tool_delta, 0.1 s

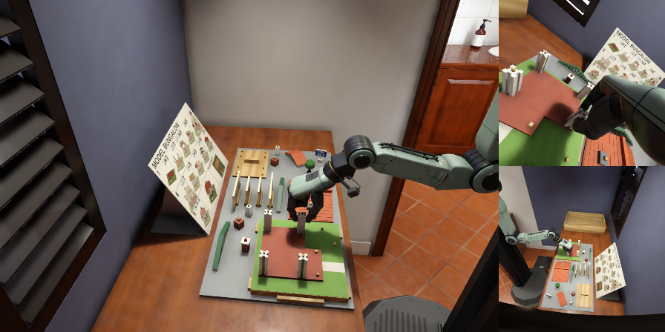R 146 709 762, -3 100 1, -99 -3 16, 6, tips 20 37 148, 21 72 150, 8 54 76, -13 51 67. Base. Camera 809, -1 57 82, 100 1 0

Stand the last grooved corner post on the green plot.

R500500499500500500501t500499500i500501500m500500500r500499500 B500500500
